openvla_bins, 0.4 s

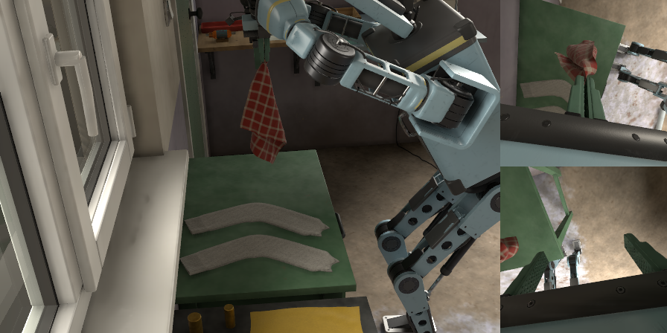R 25 -361 2018, 6 87 48, -3 -48 88, 110. L 41 -312 1701, 5 79 61, 100 -9 2, 2. Base. Camera 1058, -6 -87 -49

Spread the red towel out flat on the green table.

127 132 125 128 124 128 161 123 128 140 128 128 128 3 128 128 128
